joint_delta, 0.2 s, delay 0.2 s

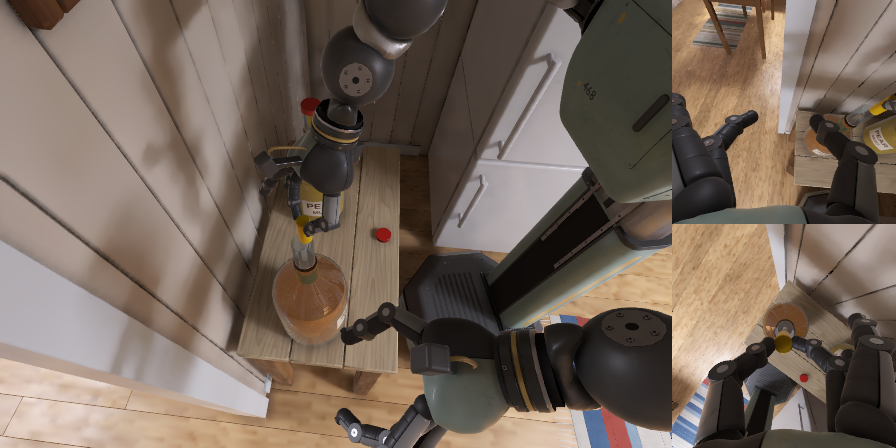R joints 116 -3 -103 70 -69 14 -133, 631 118 453, 32 18 -93, 50 -87 0, 15, tips 0 -18 144, 23 78 145, 0 15 146, -23 79 145. L joints 89 83 -67 128 -61 -18 -149, 588 349 505, 81 -14 -58, -17 -99 0, 60, tips 0 40 145, 23 -102 129, 0 -38 146, -23 -103 129. Torso joints 778. Base. Camera 612 402 888, -5 -53 -85, -100 10 0

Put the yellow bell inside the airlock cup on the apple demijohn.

R486491490485513492495485t500510496i500500500m500485494r500500500 L500500500500500500500501t500500500i500500500m500500500r500501500 B500500500
